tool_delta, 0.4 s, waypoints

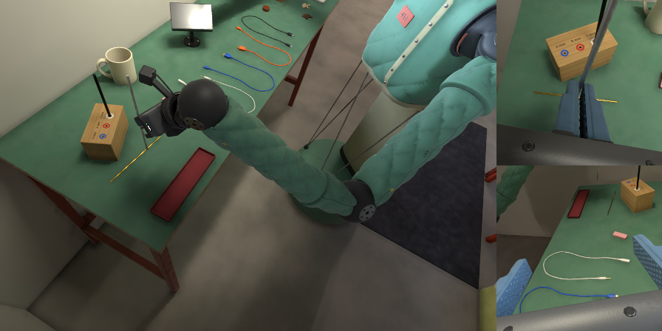R -3 420 954, -13 37 -92, -99 -3 13, 110. L -166 499 430, -67 66 35, 55 12 83, 4. Camera 1518, 12 83 55, 99 -15 0

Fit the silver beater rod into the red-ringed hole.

R500500500 L505511505505519481496
